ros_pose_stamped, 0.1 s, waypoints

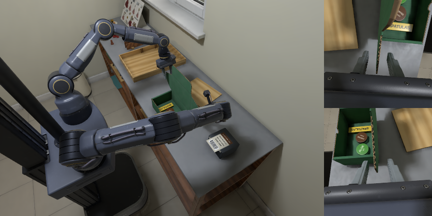R 644 -158 159, -1 68 -73, 100 2 0, 40. L 639 154 184, 1 -24 -97, -100 -2 0, 40. Base. Camera 222 -632 936, 26 58 -77, 88 -47 -6
right_pose: {position: {x: 0.6443, y: -0.1581, z: 0.1587}, orientation: {x: -0.651, y: -0.664, z: -0.257, w: 0.262}}
right_gripper: {position: 0.0405}
left_pose: {position: {x: 0.6385, y: 0.1539, z: 0.1838}, orientation: {x: 0.709, y: -0.695, z: 0.088, w: 0.085}}
left_gripper: {position: 0.0395}
base: {forward: 0.0000, left: 0.0000, turn_left: 0.000}

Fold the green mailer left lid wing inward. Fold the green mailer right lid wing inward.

right_pose: {position: {x: 0.6441, y: -0.1585, z: 0.1596}, orientation: {x: -0.654, y: -0.662, z: -0.259, w: 0.261}}
right_gripper: {position: 0.0005}
left_pose: {position: {x: 0.6388, y: 0.1539, z: 0.1834}, orientation: {x: 0.706, y: -0.698, z: 0.088, w: 0.085}}
left_gripper: {position: 0.0000}
